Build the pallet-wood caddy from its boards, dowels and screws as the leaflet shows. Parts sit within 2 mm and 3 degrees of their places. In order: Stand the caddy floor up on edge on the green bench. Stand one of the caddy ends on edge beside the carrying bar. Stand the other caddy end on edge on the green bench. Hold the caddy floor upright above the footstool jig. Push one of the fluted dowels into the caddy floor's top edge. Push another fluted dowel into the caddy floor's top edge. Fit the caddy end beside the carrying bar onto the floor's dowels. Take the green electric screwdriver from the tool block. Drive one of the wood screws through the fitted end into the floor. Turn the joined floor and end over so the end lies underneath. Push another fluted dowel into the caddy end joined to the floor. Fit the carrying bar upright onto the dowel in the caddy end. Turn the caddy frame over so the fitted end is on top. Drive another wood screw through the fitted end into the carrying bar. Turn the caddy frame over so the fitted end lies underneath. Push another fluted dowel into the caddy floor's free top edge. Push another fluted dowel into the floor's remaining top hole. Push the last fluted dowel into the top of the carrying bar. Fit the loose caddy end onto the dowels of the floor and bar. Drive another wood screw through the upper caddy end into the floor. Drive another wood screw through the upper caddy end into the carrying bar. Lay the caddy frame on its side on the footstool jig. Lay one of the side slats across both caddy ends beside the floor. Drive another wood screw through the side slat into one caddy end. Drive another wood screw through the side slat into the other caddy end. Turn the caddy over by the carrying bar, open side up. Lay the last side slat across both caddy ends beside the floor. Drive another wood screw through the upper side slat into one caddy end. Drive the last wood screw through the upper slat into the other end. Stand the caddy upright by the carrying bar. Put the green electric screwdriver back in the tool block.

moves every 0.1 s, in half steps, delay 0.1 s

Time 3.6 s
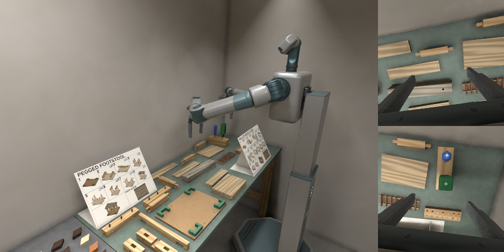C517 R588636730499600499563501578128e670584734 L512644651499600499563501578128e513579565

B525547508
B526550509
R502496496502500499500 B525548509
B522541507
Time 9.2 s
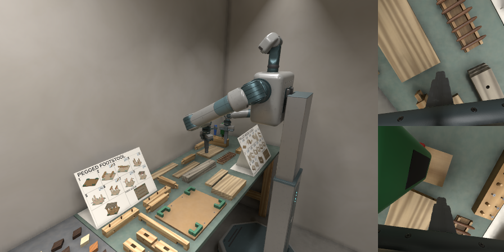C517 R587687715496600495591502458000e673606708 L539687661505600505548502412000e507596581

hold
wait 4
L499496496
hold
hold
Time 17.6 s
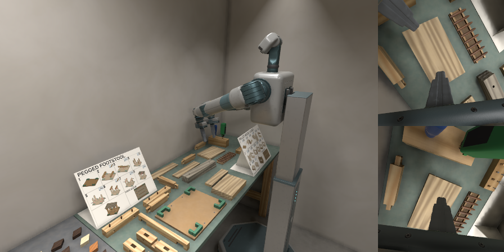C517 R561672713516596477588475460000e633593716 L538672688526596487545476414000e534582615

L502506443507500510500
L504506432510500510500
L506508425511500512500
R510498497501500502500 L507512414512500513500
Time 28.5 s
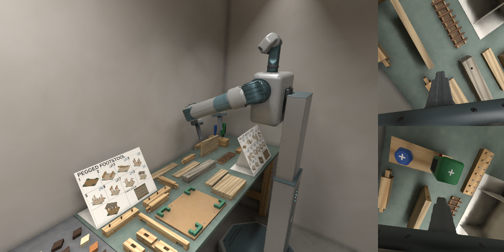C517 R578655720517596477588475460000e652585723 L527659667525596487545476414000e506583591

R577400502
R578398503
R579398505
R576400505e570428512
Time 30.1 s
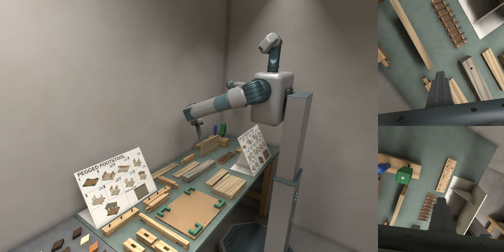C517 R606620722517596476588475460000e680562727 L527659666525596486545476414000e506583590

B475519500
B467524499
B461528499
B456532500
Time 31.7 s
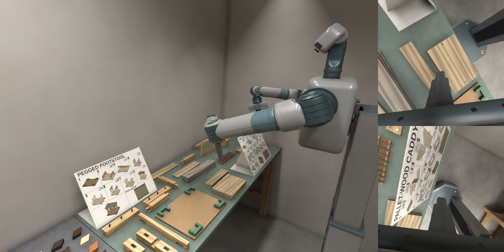C517 R636619627516596477588475459000e709562631 L556659572525596487545476414000e535583497

B475518500
B482513500
B490507500
hold
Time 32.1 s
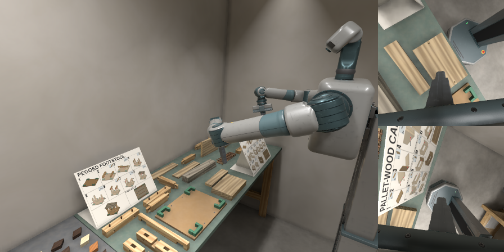C517 R639619617516596477588475459000e712562622 L559659562525596487545476414000e538583487

hold
hold
hold
hold
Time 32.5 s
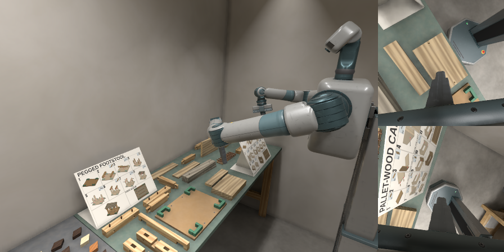C517 R639620619516596476588475459000e712562622 L559659563525596486545476414000e538583487

R493504488501498502500 L500496490500494500500
R478520484502498503500 L496500488500488500500
R457544477505494506500 L491506485500476500500
R438560469509492508500 L485510481498468501500
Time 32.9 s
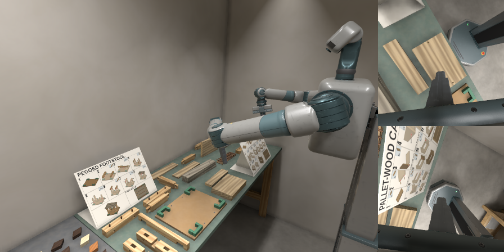C517 R636623616515596478589477460000e710564622 L559659561525596488550476417000e537584485

R429572457510488510500 L484512477498460501500
R424576448512488509500 L484510472498458501500
R426574444511486507500 L482510471498456501500
R426572441509484508500 L484510472498456501500
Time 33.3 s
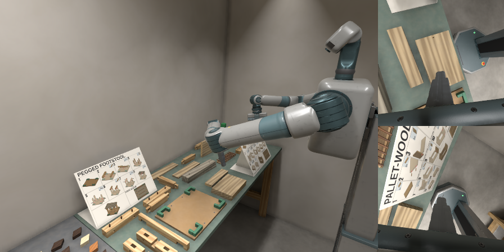C517 R623636609512598485592483465000e700573621 L556662558527596493569476432000e533587477

R425572442507482509500 L484512472498456501500
R422572444507480509500 L484512472498456501500
R416572451506480511500 L482510473498456501500
R413570456504480512500 L482510473498456501500
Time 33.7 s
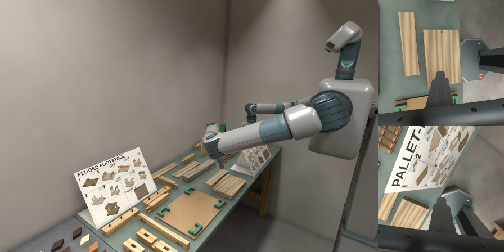C517 R610649599508599490596489476000e688583618 L553664553527596500585476453000e530590469

R408570463504478515500 L481512472498456501500e485510458
R406570467502478516500 L479512473498456501500
R402570472501478517500 L482510473498456501500
R403568476501480517500e432536471 L482510473498456501500
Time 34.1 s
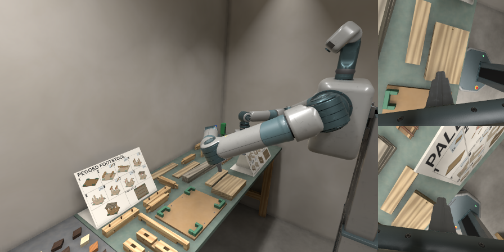C517 R593662594501600491599498488000e676591613 L549666549525597506595476478000e527592460

R413568482501482517500 L481510472498456501500
R426568486501484514500 L481512472498456501500
R453568491500490510500 L481512472498456501500
R474564495501494507500 L481512472498456501500
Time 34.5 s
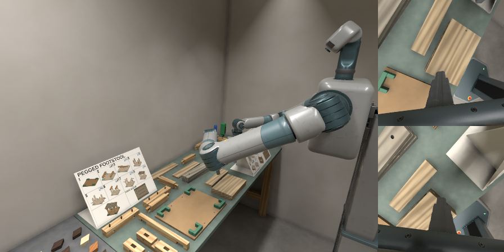C517 R580673591495599491600505498000e669596610 L546668545523597510597477501000e526594454

R490550497 L479510473498456501500
R499534498 L482512473498456501500
R500516497 L481510472498458501500
L479512473498458501500
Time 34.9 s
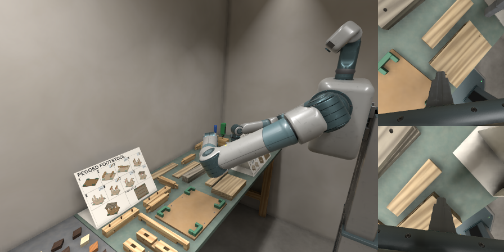C517 R578682591493599491600507499000e667600606 L542671540518597515593478530000e526598445

L480518475498462501500
R502500499 L484526479498466501500
L491540485498476501500
L495550491
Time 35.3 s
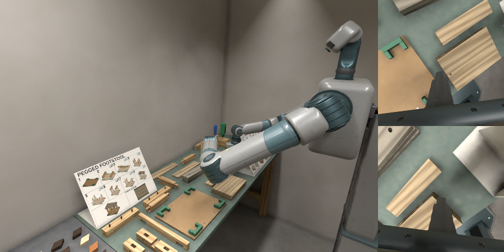C517 R578682591493599491600507499000e667601606 L539674537514597518585479547000e526600441

L499548496
L500536497
L500520497
hold
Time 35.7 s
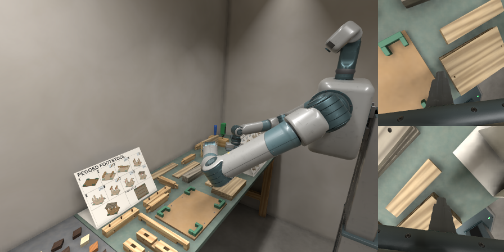C517 R578682591493599491600507499000e667601606 L539682536514597518584479551000e529603440

hold
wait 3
L503498500
R500496500
L503498500
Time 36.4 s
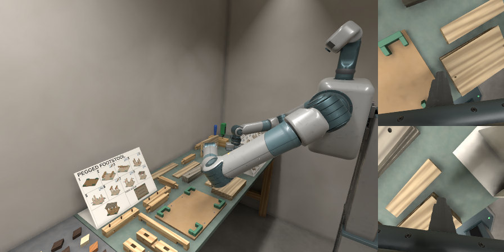C517 R578682591493599491600507499000e667601606 L539683536513597518584479550000e529604440

hold
R502498499
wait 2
R500504497 L503504500e498496507
R500512497 L503510500
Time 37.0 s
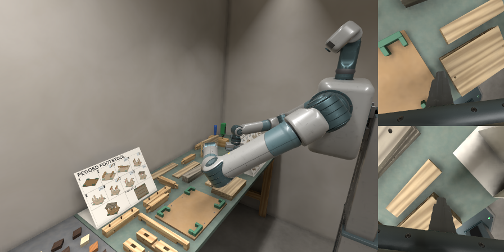C517 R578682591493599491600507499000e667600606 L539683536513598518584479550000e529604440

R498524497 L502522503500498500500
R496534495 L502530506
R496538495 L504538505
R498540497 L502538503
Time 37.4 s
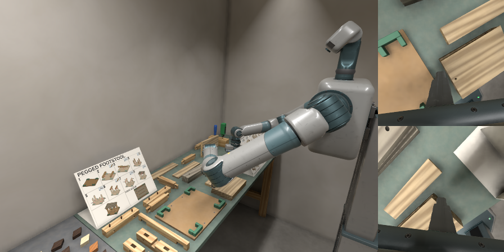C517 R578686591493599491600507499000e666602605 L539686537513598518583479551000e530605441

R498536497 L501536502503500500500
R498532494 L503532500
R498524494 L504524502
R498516494 L504516502
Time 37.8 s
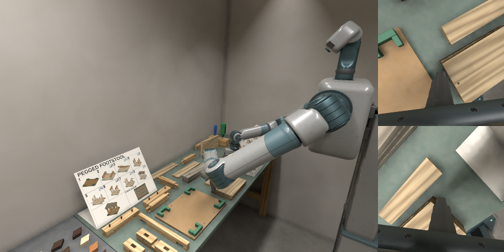C517 R577693591493599491600507499000e664605602 L539693538514597518583479551000e532608442

R498508494e485500497 L505508504
L504504502
hold
R500498497
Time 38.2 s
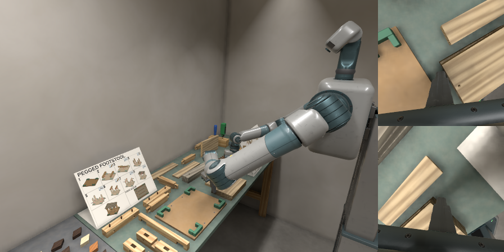C517 R576695590493599491600507499000e663606602 L540695539514597519583479551000e534609443

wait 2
R499498496 L503498500
R497498492 L505498504
R494498489 L509498508
R492498486 L511498511
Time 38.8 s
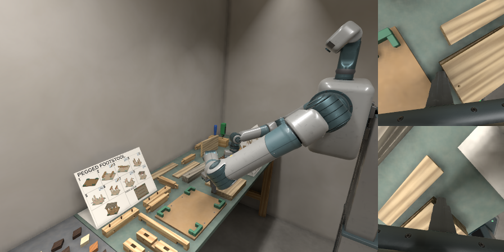C517 R576695589493599491600507499000e663606601 L540696539513597519583479551000e534609444

R492498486 L511498511500500500500
R492496486 L510496510
R493492488 L510492510
R493486488 L509488508
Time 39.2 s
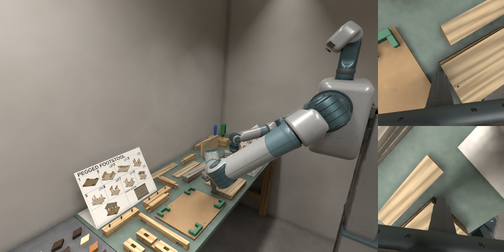C517 R576695589494600492600506499000e662606601 L540696539512598517583480552000e534609445

R493478488 L510478510
R493468485 L509470508
R493460485 L512460509
R493450485 L509452508
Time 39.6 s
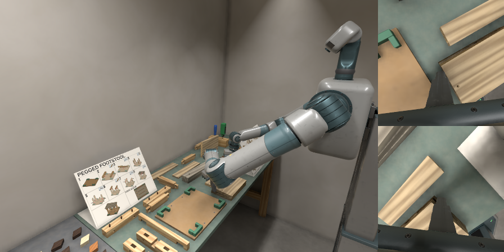C517 R576692589494600493600506499000e663604602 L540693539512598517583481552000e533607445

R492442486 L510444510
R492436486 L510438510
R493434488 L510434510
R493434488 L512434509
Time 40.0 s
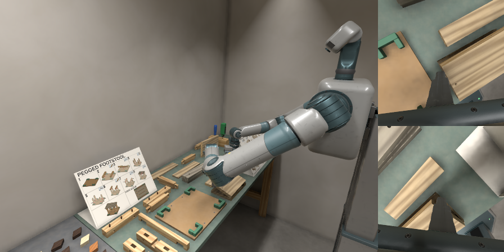C517 R576683589494600493600506499000e664601605 L540684539512598517583481552000e530604444

R495434486 L511434507
R495436484 L513436507
R503446480499500506500 L517444502507502499500
R510460474503498510500 L525456496509502505500
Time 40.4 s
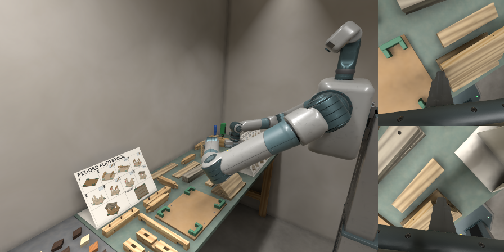C517 R576673589494600493600506499000e665598608 L540674539512598517583481552000e527601442

R518472468508498517500 L534468489515502513500
R526480465510498523500 L542478483519502518500
R529486462514498527500 L545486480524502522500
R531490461514498527500 L547492479523502523500
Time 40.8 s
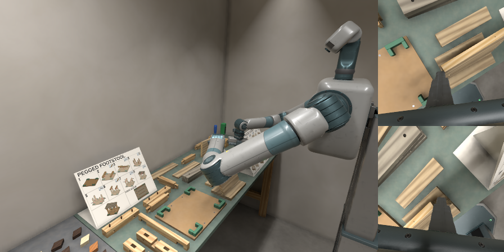C517 R579669587487599499599513500000e671598609 L543669537504597522585485551000e527601438

R529494460513498523500 L545496480519502518500
R529498462508498517500 L545498480514502512500
R526500465503498510500 L539500482
R523500467 L536502485
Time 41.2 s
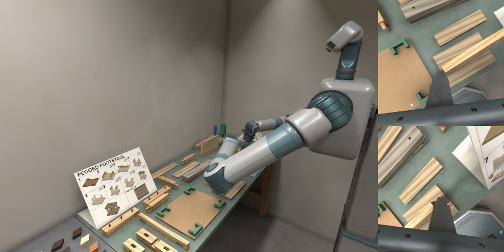C517 R586668582474596508597526502000e682600609 L550668532491594533586491549000e529605430

R516502472 L530502490
R510502477 L522502496
R504500482 L516500501
hold
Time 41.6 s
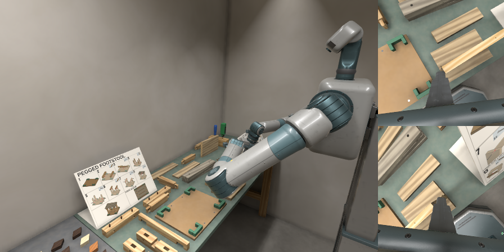C517 R590668579472596509596528502000e686601608 L554668529491594534587491549000e530607427

hold
hold
R499500488 L508500504
R499500493 L506500501
R504496499 L501496494
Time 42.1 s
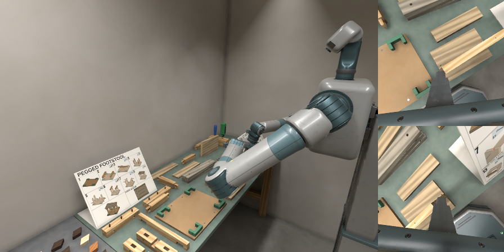C517 R590668579472596509596528502000e686601608 L554668529491594534587491549000e530607427

R508492504 L497492490
R509478508 L493478488
R510462510 L492462486
R509448508 L494448489
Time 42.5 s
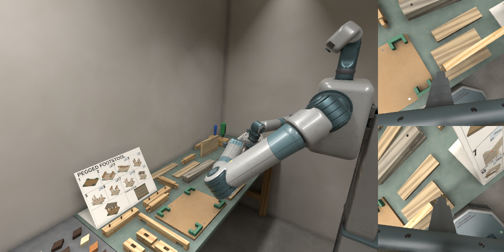C517 R591666580472596507596528503000e687600609 L553666528492594534587490549000e529606425

R506444505 L495444491
R504450502 L498452494
R503464500 L499464496
R503480500 L500480497
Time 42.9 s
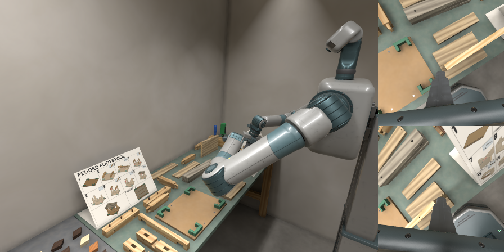C517 R592657581471596507596528503000e688596612 L553657526492593535587490548000e526602425

R502490499
hold
L500498497
hold
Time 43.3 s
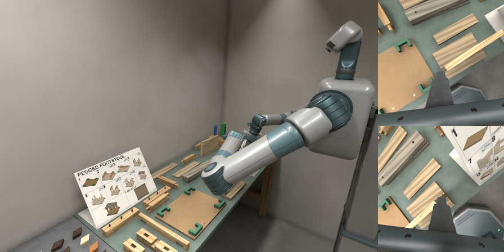C517 R592655581472596507596528503000e688595612 L553656526492594535587489548000e526602425

hold
hold
hold
hold
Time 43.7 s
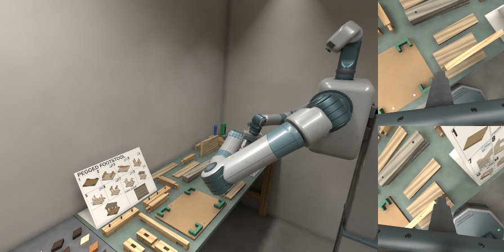C517 R592655581472596507596528503000e688595612 L552656526492594534587489548000e526602425

hold
hold
R499498496500496500540 L494500495
R497496492503488500540 L484504489
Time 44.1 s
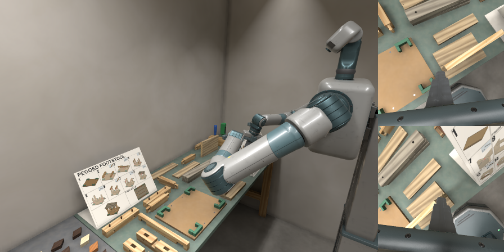C517 R592655581472596507596528503010e688595612 L552656526492594534587490548000e526602425

R493496488504478499540 L466510479
R491494485506468498500 L450516471
R488494481505460496500 L439518467
R485494481505456496500e473482511 L439518467
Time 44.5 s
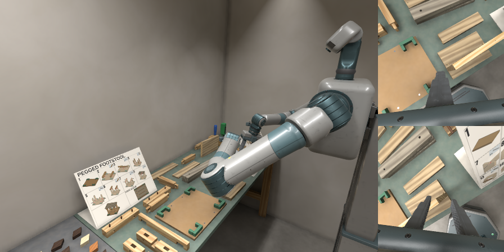C517 R590655579472596505594527520050e686594613 L545659522492594534587490548000e525600418

R485494481505456496500 L450514471e491480462
R487494480505456496500 L466510479
R488492481505456496500 L481504489
R488494481508456497500
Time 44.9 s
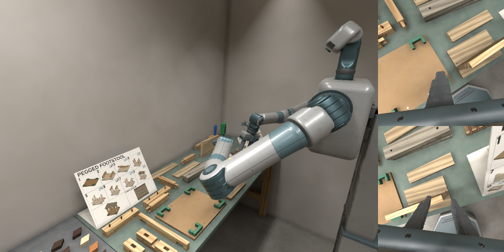C517 R588654576473596501587524542050e682591614 L538661519492594535587489548000e524597413

R488494481508456497500
R488494481506456495500
R488492481505458496500
R488494479505458496500
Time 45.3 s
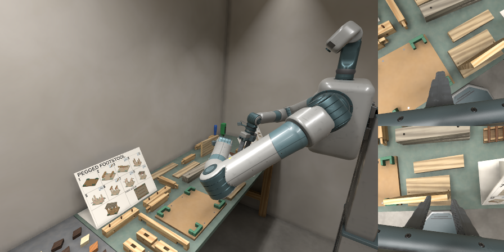C517 R586654573476597498573520565050e678590615 L537661518492594534587489548000e524597412

R488494481506456498500
R488494481505456496500
R488494481506456495500
R488494481506456495500
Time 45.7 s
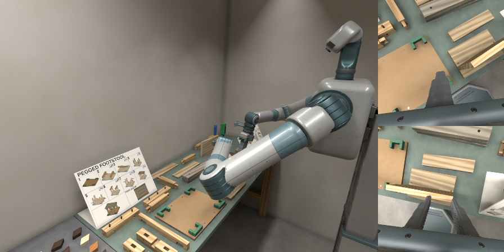C517 R583653570479598495554516582050e673588615 L537661518492594534587489548000e524597412

R488494481508456497500
R489494483506456498500
R488494481505456496500e463482501
R489492483505458496500
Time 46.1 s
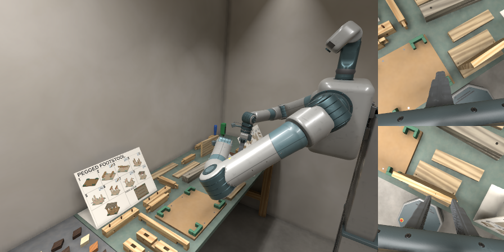C517 R581652567482598493531512594050e667586615 L537661518492594534587489548000e524597412

R489494483505458496500
R489494483506456498500
R489494483508456497500
R489492483508456497500
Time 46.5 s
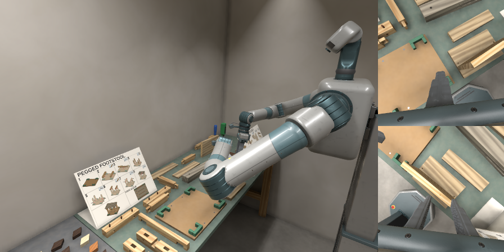C517 R578651564487599492502508600050e659582614 L537661518492594534587489548000e524597412

R489494483506456495500
R489494483505456496500
R488494484505456496500
R489494483505456496500
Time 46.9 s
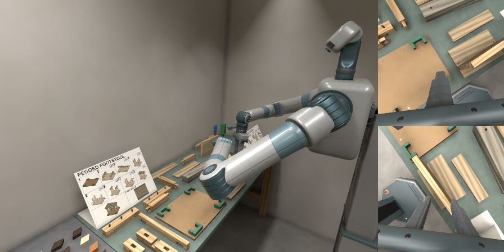C517 R576650561491599493475505597050e653580613 L537661518492594534587489548000e524597412

R488494484508456497500
R488494484508458497500
R489494483508458497500
R489494483505456496500
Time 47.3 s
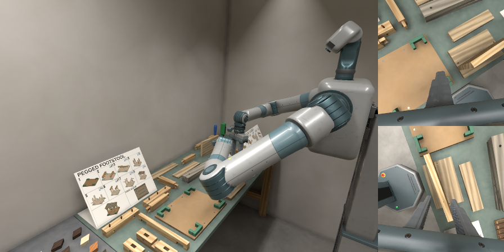C517 R574650559495600495454502589050e648579612 L537661518492594534587489548000e524597412

R489492486505456496500
R489494486505456496500e461480489
R489496486506458498500
R489504486506462498500
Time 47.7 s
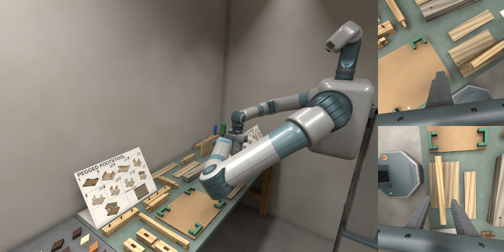C517 R572649557498600497432501573050e641576610 L537661518492594534587489548000e524597412

R494520489505470496500
R497536492503478498500
R499542496
R502538499
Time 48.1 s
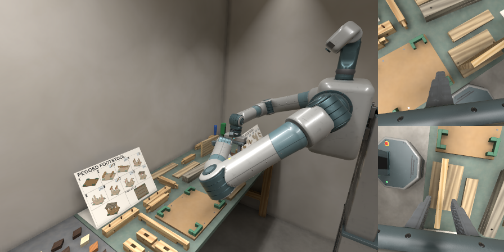C517 R570654555501600499420501560050e636577607 L537661518492594535587489548000e524597412

hold
hold
R502500499
hold
hold
